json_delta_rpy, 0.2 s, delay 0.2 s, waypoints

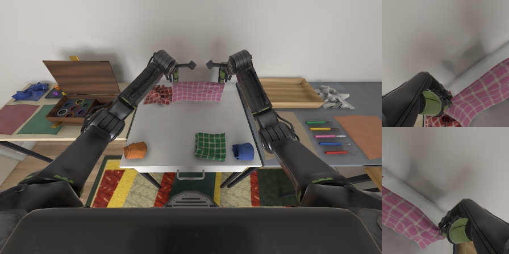R 689 -163 944, 17 0 -99, 99 -1 17, 0, tips 15 41 124, 22 50 126, 4 50 125, -13 47 121, -27 49 110. L 691 78 945, 19 0 -98, -98 1 -19, 0, tips 15 -39 125, 21 -52 126, 5 -50 125, -13 -47 122, -28 -49 109. Base. Head 0 55. Camera 97 -1 1362, 57 0 -82, 0 -100 0

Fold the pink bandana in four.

{"right": {"position": {"x": -40.8, "y": 1.6, "z": -22.5}, "grip": 0.01, "thumb": {"thumb_x": 1.8, "thumb_y": 17.4, "thumb_z": -6.8}, "index": {"index_x": -1.9, "index_y": -9.0, "index_z": -3.6}, "middle": {"middle_x": 0.4, "middle_y": -3.1, "middle_z": -1.4}, "ring": {"ring_x": 0.0, "ring_y": -0.1, "ring_z": 0.0}, "little": {"little_x": -0.4, "little_y": 0.9, "little_z": 0.0}}, "left": {"position": {"x": -37.5, "y": 0.3, "z": -36.4}, "rotation": {"roll": 0.0, "pitch": 0.6, "yaw": 0.0}, "thumb": {"thumb_x": 1.6, "thumb_y": -20.5, "thumb_z": -7.5}, "index": {"index_x": -1.2, "index_y": 12.4, "index_z": -4.2}, "middle": {"middle_x": 0.2, "middle_y": 4.2, "middle_z": -2.0}, "ring": {"ring_x": 0.0, "ring_y": 0.1, "ring_z": 0.0}, "little": {"little_x": 0.2, "little_y": -0.7, "little_z": 0.0}}, "base": {"forward": 0.0, "left": -0.1, "turn_left": 0.0}, "head": {"pan": -0.2, "tilt": 0.0}}
